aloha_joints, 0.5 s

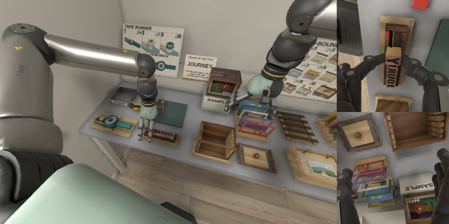R joints 121 20 -108 90 -84 29 67, 550 -104 258, 0 0 -100, 0 100 0, 126, tips 0 -75 145, 23 74 147, 0 74 147, -23 74 147. L joints 111 51 -118 119 -75 10 -16, 439 265 92, -7 -1 -100, 99 15 -7, 18, tips 0 19 144, 23 -85 142, 0 -16 146, -23 -79 145. Torso joints 691. Base. Camera 127 33 616, 61 27 -75, 41 -91 0
[1.942, 0.894, -2.066, 2.081, -1.309, 0.170, -0.275, 0.14, 0.000, 0.019, 0.144, 0.023, -0.085, 0.142, 0.000, -0.016, 0.146, -0.023, -0.079, 0.145, 2.119, 0.356, -1.887, 1.575, -1.462, 0.508, 1.165, 1.00, 0.000, -0.075, 0.145, 0.023, 0.074, 0.147, 0.000, 0.074, 0.147, -0.023, 0.074, 0.147, 0.691, 0.000, 0.000, 0.000]

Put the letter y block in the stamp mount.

[1.892, 0.897, -2.082, 2.074, -1.268, 0.111, -0.301, 0.02, 0.000, 0.000, 0.135, 0.023, -0.078, 0.145, 0.000, 0.012, 0.132, -0.023, -0.077, 0.145, 2.119, 0.356, -1.886, 1.576, -1.462, 0.508, 1.166, 1.00, 0.000, -0.075, 0.145, 0.023, 0.074, 0.147, 0.000, 0.074, 0.147, -0.023, 0.074, 0.147, 0.691, 0.000, 0.000, 0.000]
